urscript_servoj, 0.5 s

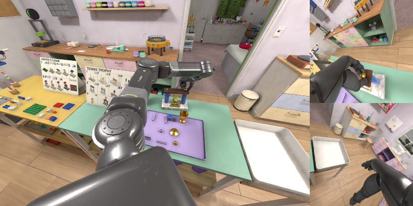R joints 98 50 -62 113 -106 100 -124, 458 -209 380, 0 0 -100, 100 0 0, 96, tips 15 -12 123, 21 106 124, 4 106 125, -13 107 122, -28 104 102. L joints 90 62 -95 76 56 -97 110, 488 559 163, 0 1 -100, 12 -99 -1, 15, tips 16 -33 124, 23 -62 125, 6 -63 125, -10 -40 63, -21 -39 57. Torso joints 333. Base. Head 66 42. Camera 35 77 611, 29 67 -68, 91 -41 -2
servoj([1.7026, 0.8777, -1.0891, 1.9688, -1.8547, 1.7469, -2.1561]) # right
rq_move(0) # right
set_thumb([0.015, -0.012, 0.123]) # right
set_index([0.021, 0.106, 0.124]) # right
set_middle([0.004, 0.106, 0.125]) # right
set_ring([-0.013, 0.107, 0.122]) # right
set_little([-0.028, 0.104, 0.102]) # right
servoj([1.5719, 1.0816, -1.6636, 1.3201, 0.9783, -1.6971, 1.9171]) # left
rq_move(215) # left
set_thumb([0.016, -0.033, 0.124]) # left
set_index([0.023, -0.062, 0.125]) # left
set_middle([0.006, -0.063, 0.125]) # left
set_ring([-0.010, -0.040, 0.063]) # left
set_little([-0.021, -0.039, 0.057]) # left
set_torso([0.333])
set_base([0.000, 0.000, 0.0000])
set_head([1.1466, 0.7383])

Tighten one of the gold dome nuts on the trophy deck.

servoj([1.7014, 0.8796, -1.0891, 1.9682, -1.8556, 1.7452, -2.1584]) # right
servoj([1.5331, 1.3980, -1.6106, 1.5689, 1.0558, -1.0440, 0.9369]) # left
rq_move(255) # left
set_thumb([0.019, -0.068, 0.106]) # left
set_index([0.021, -0.043, 0.117]) # left
set_middle([0.006, -0.044, 0.116]) # left
set_ring([-0.010, -0.041, 0.057]) # left
set_little([-0.021, -0.040, 0.053]) # left
set_base([0.000, 0.000, 0.0001])
